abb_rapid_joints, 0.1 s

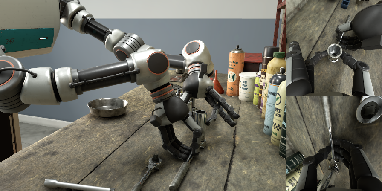R joints 54 17 -46 67 -150 78 35, 739 -139 16, 45 -2 -89, -89 4 -45, 5, tips 0 -17 146, 23 6 145, 0 6 145, -23 6 145. L joints 59 1 -38 35 -106 63 -154, 749 -54 74, 21 -70 -68, -96 -29 0, 26, tips 0 22 144, 23 -93 137, 0 -21 146, -23 -93 137. Torso joints 778. Base. Camera 882 -809 342, -36 90 -26, 93 37 0
T_ROB_R: MoveAbsJ [54.0,16.5,-45.9,66.7,-149.8,78.3,34.7], vmax, fine, tool0;
T_ROB_R: g_MoveTo 5.2;
T_ROB_R: Set_thumb [0.0,-17.1,145.7];
T_ROB_R: Set_index [23.0,5.6,145.0];
T_ROB_R: Set_middle [0.0,5.8,145.0];
T_ROB_R: Set_ring [-23.0,6.1,145.0];
T_ROB_L: MoveAbsJ [59.0,1.3,-38.1,35.4,-106.2,62.7,-154.3], vmax, fine, tool0;
T_ROB_L: g_MoveTo 26.1;
T_ROB_L: Set_thumb [0.0,22.3,143.9];
T_ROB_L: Set_index [23.0,-93.0,137.3];
T_ROB_L: Set_middle [0.0,-21.5,145.9];
T_ROB_L: Set_ring [-23.0,-92.9,137.3];
Set_torso [777.7];
Set_base [0.0,0.0,0.0];

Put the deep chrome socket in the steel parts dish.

T_ROB_R: MoveAbsJ [53.7,15.6,-46.1,63.5,-150.0,76.8,33.9], vmax, fine, tool0;
T_ROB_R: g_MoveTo 0.0;
T_ROB_R: Set_thumb [0.0,-7.8,143.2];
T_ROB_R: Set_index [23.0,6.7,145.9];
T_ROB_R: Set_middle [0.0,6.8,145.9];
T_ROB_R: Set_ring [-23.0,6.9,145.9];
T_ROB_L: MoveAbsJ [60.1,0.8,-37.9,33.7,-105.8,63.1,-154.9], vmax, fine, tool0;
T_ROB_L: g_MoveTo 11.2;
T_ROB_L: Set_thumb [0.0,-12.3,125.2];
T_ROB_L: Set_index [23.0,-88.9,140.0];
T_ROB_L: Set_middle [0.0,29.5,111.0];
T_ROB_L: Set_ring [-23.0,-88.8,140.0];
Set_torso [776.8];
